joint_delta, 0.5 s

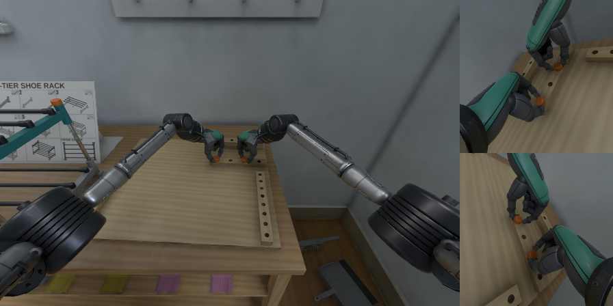R joints 75 15 -57 51 66 -52 -16, 715 -54 42, 8 6 -99, 76 64 10, 9, tips 15 28 124, 16 61 126, 7 44 72, -10 40 64, -21 39 58. L joints 73 11 -48 48 60 -55 -20, 720 51 42, 8 -7 -99, -76 64 -10, 11, tips 15 -27 124, 15 -63 126, 6 -43 74, -10 -40 66, -22 -39 60. Torso joints 207. Base. Head 0 27. Camera 166 0 470, 80 0 -60, 0 -100 0

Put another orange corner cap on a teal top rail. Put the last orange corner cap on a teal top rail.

R510508504520497482515491t502518494i502482494m500500494r500500494l501501495 L509507503521497481515489t502482495i502517494m500500496r500500496l502500496 B500500500
